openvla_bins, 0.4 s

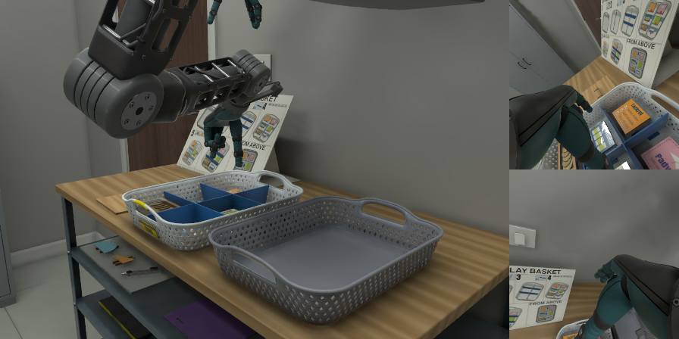R -56 -386 1123, -8 95 30, 99 3 15, 96, tips 15 -12 123, 21 106 124, 4 106 125, -13 107 122. L -69 -29 1010, 0 97 25, 62 20 -76, 63, tips 15 6 124, 15 -100 125, 6 -43 74, -10 -40 66. Base. Camera 367, 0 -97 -25

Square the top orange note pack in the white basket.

128 128 128 128 128 128 255 128 128 128 128 128 128 128 128 128 128 128 128 104 134 58 127 130 128 178 128 130 128 128 125 128 128 128 128 128 128 128 128 128 128
